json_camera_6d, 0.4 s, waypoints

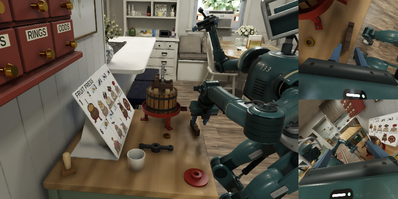R 299 -401 1208, -38 42 -82, -84 21 50, 110. L 223 101 993, -5 68 74, 100 -2 8, 40. Base. Camera 550, 2 -92 -40
{"right": {"position": [0.299, -0.401, 1.208], "rotation": [-0.385, -0.881, -0.275, -0.841, 0.211, 0.499], "gripper": 0.110}, "left": {"position": [0.223, 0.101, 0.993], "rotation": [-0.064, -0.737, 0.673, 0.997, -0.015, 0.078], "gripper": 0.040}, "base": [0.000, 0.000, 0.000]}

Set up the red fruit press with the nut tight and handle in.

{"right": {"position": [0.299, -0.401, 1.208], "rotation": [-0.385, -0.881, -0.275, -0.841, 0.211, 0.499], "gripper": 0.110}, "left": {"position": [0.218, 0.132, 1.023], "rotation": [-0.071, -0.737, 0.672, 0.996, -0.018, 0.086], "gripper": 0.040}, "base": [0.000, 0.000, 0.000]}
